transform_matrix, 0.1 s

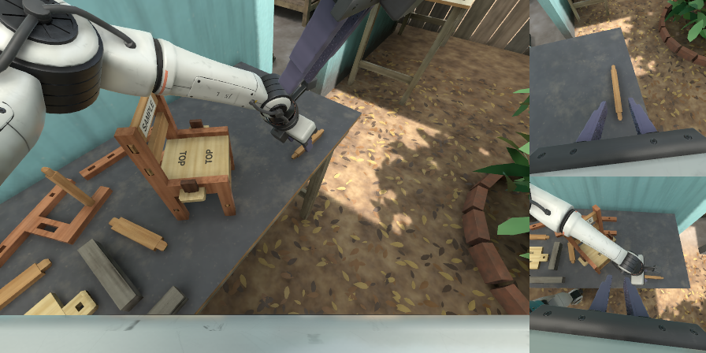R 422 -46 364, 33 32 -89, 70 -72 -1, 28. L 601 -104 57, 39 -35 -85, -68 -74 0, 49. Base. Head 0 54. Camera 142 0 523, 58 0 -81, 0 -100 0
right matrix: 0.640 0.696 0.326 0.422 0.617 -0.718 0.323 -0.046 0.459 -0.006 -0.888 0.364; gripper: 0.028
left matrix: 0.625 -0.678 0.387 0.601 -0.579 -0.735 -0.351 -0.104 0.523 -0.005 -0.852 0.057; gripper: 0.049
base: 0.000 0.000 0.000
head: 0.000 0.948

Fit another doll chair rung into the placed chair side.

right matrix: 0.641 0.695 0.325 0.422 0.616 -0.719 0.322 -0.046 0.457 -0.006 -0.889 0.364
left matrix: 0.625 -0.676 0.389 0.607 -0.578 -0.736 -0.352 -0.107 0.524 -0.005 -0.851 0.036; gripper: 0.040
head: -0.001 0.947
